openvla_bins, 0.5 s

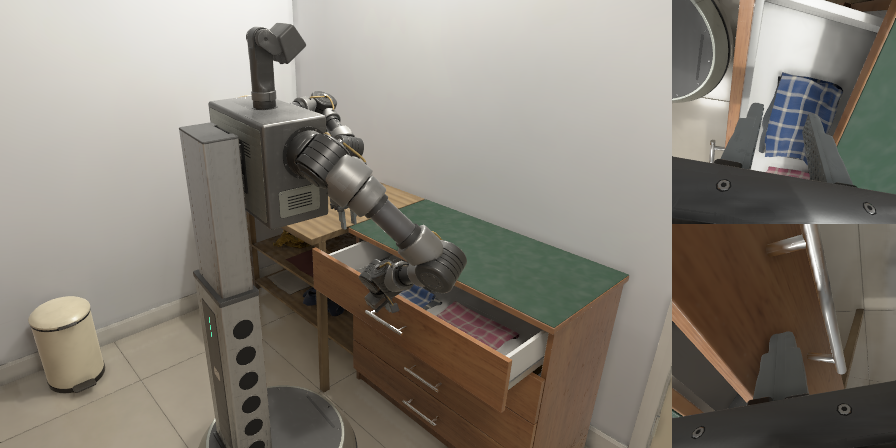R 173 270 1716, 28 57 77, -74 64 -21, 0. L 46 -3 1891, 10 87 48, 77 -38 51, 37. Base. Camera 1670, -2 -91 -41

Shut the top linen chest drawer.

159 119 150 138 141 111 0 128 128 128 128 128 128 86 128 128 128
